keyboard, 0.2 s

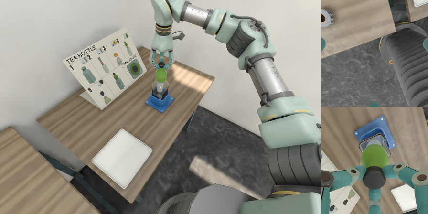R 20 416 551, -1 100 1, -3 1 -100, 24, tips 0 -21 145, 18 10 145, -15 9 145. L -196 371 -89, 0 100 0, 41 0 91, 142, tips 0 82 147, 71 -41 147, -71 -41 147. Base. Camera 682, 3 80 60, 100 -4 0

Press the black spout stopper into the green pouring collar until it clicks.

R> a1 r12 x15 thumb 0 -28 17 index 34 20 28 middle -34 21 29
